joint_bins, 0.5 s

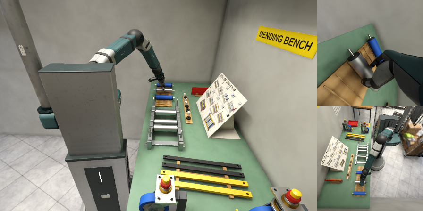R joints 38 62 80 0 -37, 591 -420 41, -14 -35 -93, 98 -16 -9, 20, tips 15 22 124, 16 71 125, 7 43 67. Torso joints 750. Base. Camera -685 -223 654, 85 -10 -52, -10 -99 2

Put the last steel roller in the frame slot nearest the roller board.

135 88 166 140 117 13 128 128 128 128 128 128 128 129 125 128 128 128 128
